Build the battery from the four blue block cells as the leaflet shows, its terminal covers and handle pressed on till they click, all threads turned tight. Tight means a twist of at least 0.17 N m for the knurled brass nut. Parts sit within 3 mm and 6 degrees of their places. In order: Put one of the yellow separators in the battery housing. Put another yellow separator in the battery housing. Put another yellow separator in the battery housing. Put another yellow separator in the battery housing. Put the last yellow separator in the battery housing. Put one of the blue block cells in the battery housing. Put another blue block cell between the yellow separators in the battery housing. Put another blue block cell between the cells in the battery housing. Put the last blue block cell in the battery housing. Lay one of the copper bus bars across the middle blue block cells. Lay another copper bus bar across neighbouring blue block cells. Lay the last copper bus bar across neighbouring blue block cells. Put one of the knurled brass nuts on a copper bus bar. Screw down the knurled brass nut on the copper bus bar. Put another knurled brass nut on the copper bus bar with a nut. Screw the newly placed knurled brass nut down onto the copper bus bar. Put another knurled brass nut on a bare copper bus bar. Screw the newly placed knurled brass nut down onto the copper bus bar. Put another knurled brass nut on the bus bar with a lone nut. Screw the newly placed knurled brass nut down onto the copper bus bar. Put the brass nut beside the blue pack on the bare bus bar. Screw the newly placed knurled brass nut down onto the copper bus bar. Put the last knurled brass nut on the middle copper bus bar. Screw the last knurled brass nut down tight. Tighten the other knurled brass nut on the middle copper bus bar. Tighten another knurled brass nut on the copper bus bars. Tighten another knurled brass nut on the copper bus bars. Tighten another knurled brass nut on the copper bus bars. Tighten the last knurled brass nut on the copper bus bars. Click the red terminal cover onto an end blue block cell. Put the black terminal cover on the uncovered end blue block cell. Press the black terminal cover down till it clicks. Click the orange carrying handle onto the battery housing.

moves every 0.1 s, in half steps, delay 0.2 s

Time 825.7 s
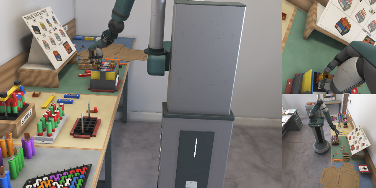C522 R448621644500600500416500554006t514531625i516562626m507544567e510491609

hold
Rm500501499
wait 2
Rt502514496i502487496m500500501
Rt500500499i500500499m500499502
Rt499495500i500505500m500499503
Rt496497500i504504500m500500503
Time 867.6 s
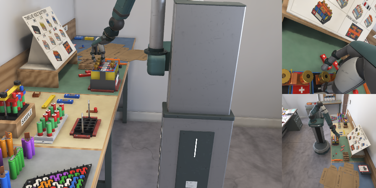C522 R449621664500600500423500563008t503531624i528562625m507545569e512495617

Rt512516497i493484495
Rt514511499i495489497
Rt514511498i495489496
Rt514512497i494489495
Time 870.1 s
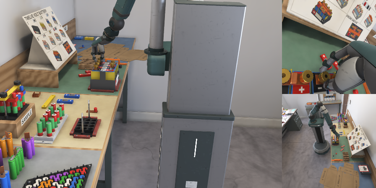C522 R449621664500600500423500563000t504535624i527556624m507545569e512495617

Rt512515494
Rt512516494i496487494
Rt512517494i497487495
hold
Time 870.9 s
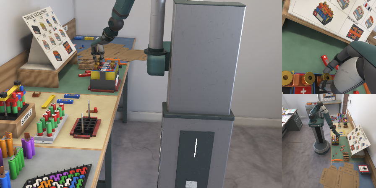C522 R448621663500600500422500563006t511531624i517560625m507545569e511495617

hold
Rt501498500
hold
hold
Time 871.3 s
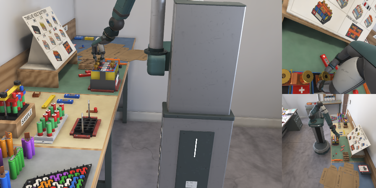C522 R449621664500600500423500563012t516528624i515565625m507545569e512495618

hold
Rt499500500m500499504
hold
Rt499497500i500503500m499499504
R502484504
R502464510500502500500
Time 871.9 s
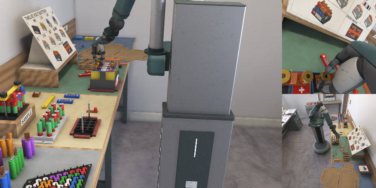C522 R449621664500600500423500563013t516527624i515566625m507544572e512495617

R502468530500506500500m500500501
R506492555500510500500
R503518552
R502532527500504500500
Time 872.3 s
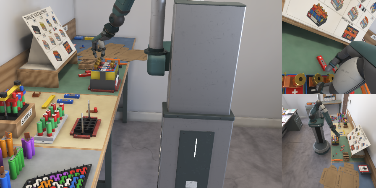C522 R449616667500600500424500565017t515524624i515569625m506543574e514493617

R502526507
hold
R501502501
hold
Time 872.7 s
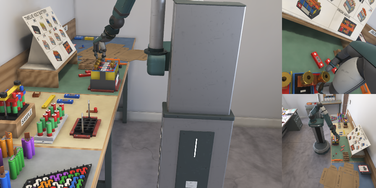C522 R450621673500600500426500568017t515524624i515569625m506543574e512497621

Rt500501500i500499500
Rt500504500i500497500
hold
Rt500503500i500497500
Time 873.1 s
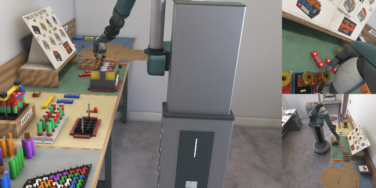C522 R450621674500600500426500568016t515525624i515568625m506543574e512498622

Rt500503500i500496500
hold
Rt500503500i500499500
Rt500503500i500501500
Rt500500501
Rt500502499i500494499m500500499
Rt500507498i501490498m500500497
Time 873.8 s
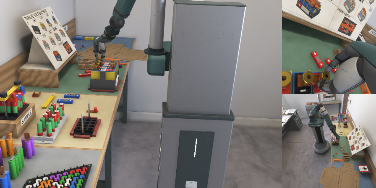C522 R450621674500600500426500568008t516530624i515564625m506543574e512498622

Rt500505498i500493498
Rt500506498i501493498m500500497
Rm500500497
Rm500500497
Rt501507499i501492498m500500497
Rm500500497
Rm500500497
Rt500507498m500500497
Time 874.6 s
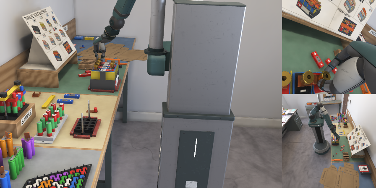C522 R450621674500600500426500568007t515531624i516563625m506543568e512498622

Rm500500497
Rm500501498
hold
hold
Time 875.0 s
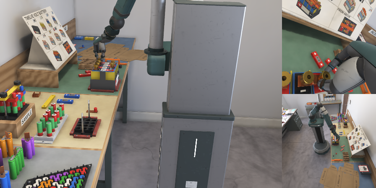C522 R450621674500600500426500568007t515531624i516563625m506544565e512498621

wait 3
Rt501512496i502488496m500500501
Rt500499500i500501500m500500502
Rt499495500i500505500m500500503
Rt495496500i504504500m500500503
Rt490500500i510500500
Rt487505500i513495500m500500502
Rt489506500i511494500
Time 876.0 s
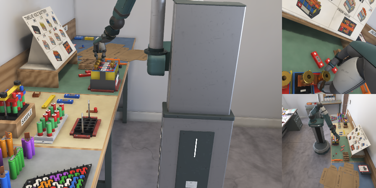C522 R450621674500600500426500568013t512528624i518567625m506544567e512498622

Rt497509500i504492499m500500502
Rt506512499i496488497
Rt512515497i492484495
Rt514510499i494489497
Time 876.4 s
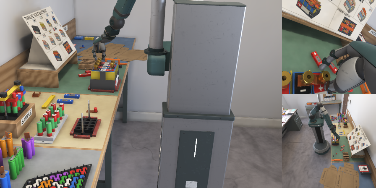C522 R450621674500600500426500568001t502535624i530559625m506544569e512498622

Rt513509498
Rt513510498i494490496m500500501
Rt512512496i494490495
Rt511513495i494490494
